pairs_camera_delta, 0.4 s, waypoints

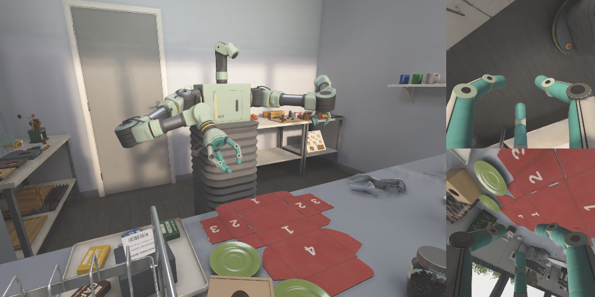R 23 61 761, 47 81 -35, 71 -10 70, 50, tips 0 -33 146, 29 16 146, -29 16 147. L 590 -158 1366, 2 96 28, -92 13 -38, 49, tips 0 33 147, 28 -16 147, -28 -16 147. Base. Camera 1238, -2 -96 -27

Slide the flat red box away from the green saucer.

R: position x=-34 y=+17 z=+12 rotation rx=+0.5 ry=-5.0 rz=+8.9 grip=+1 thumb thumb_x=+0 thumb_y=-1 thumb_z=+0 index index_x=+0 index_y=+0 index_z=+0 middle middle_x=+0 middle_y=+0 middle_z=+0 | L: position x=+0 y=+0 z=+0 rotation rx=+0.0 ry=+0.0 rz=+0.0 grip=+1 thumb thumb_x=+0 thumb_y=+0 thumb_z=+0 index index_x=+0 index_y=+0 index_z=+0 middle middle_x=+0 middle_y=+0 middle_z=+0 | base forward=+0 left=+0 turn_left=+0.0
